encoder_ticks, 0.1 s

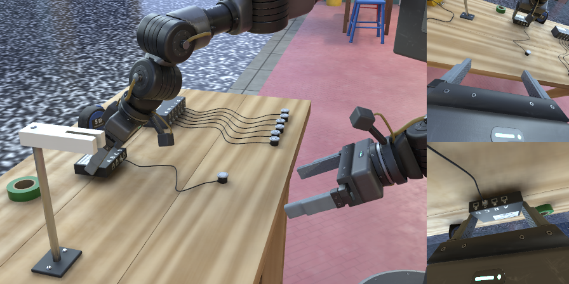R joints 82 2 -97 18 -62 -26 147, 788 -290 30, 42 -40 -81, 69 72 0, 94. L joints 89 38 -123 114 5 -29 -90, 585 81 85, 60 -63 -48, -72 -69 0, 110. Torso joints 698. Camera 1011 583 467, -43 -80 -42, -88 48 -1
2984,2070,946,2252,1346,1748,3720,94,3064,2476,644,3344,2110,1715,1026,110,698

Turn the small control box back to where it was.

2970,2043,956,2183,1372,1751,3677,84,3064,2476,644,3345,2111,1715,1026,110,699
